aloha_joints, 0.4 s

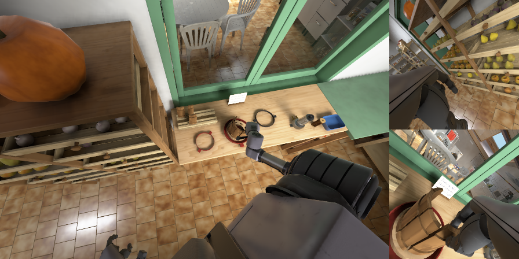R joints -40 28 100 -29 -55 86, 210 -523 176, -7 -21 -97, 61 -78 13, 0, tips 15 34 124, 21 53 126, 5 45 63, -12 43 55, -28 40 51. L joints -54 14 138 -27 -48 51, 230 349 319, 16 7 -98, -89 -42 -17, 34, tips 15 -12 124, 23 -80 125, 5 -43 74, -11 -40 66, -27 -38 60. Torso joints 723. Base. Head -41 68. Camera 203 -38 1010, 28 -25 -93, -66 -75 0
[-0.942, 0.238, 2.405, -0.467, -0.831, 0.884, 0.36, 0.015, -0.012, 0.124, 0.023, -0.080, 0.125, 0.005, -0.043, 0.074, -0.011, -0.040, 0.066, -0.027, -0.038, 0.060, -0.701, 0.496, 1.750, -0.515, -0.962, 1.499, 0.00, 0.015, 0.034, 0.124, 0.021, 0.053, 0.126, 0.005, 0.045, 0.063, -0.012, 0.043, 0.055, -0.028, 0.040, 0.051, 0.723, 0.000, 0.000, 0.000, -0.724, 1.187]

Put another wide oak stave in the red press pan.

[-0.942, 0.238, 2.405, -0.467, -0.831, 0.884, 0.36, 0.015, -0.013, 0.124, 0.024, -0.080, 0.126, 0.005, -0.043, 0.073, -0.012, -0.040, 0.065, -0.027, -0.038, 0.060, -0.681, 0.473, 1.706, -0.537, -0.934, 1.502, 0.00, 0.019, 0.053, 0.117, 0.019, 0.035, 0.117, 0.005, 0.045, 0.063, -0.012, 0.043, 0.055, -0.028, 0.041, 0.051, 0.723, 0.000, 0.000, 0.000, -0.724, 1.187]
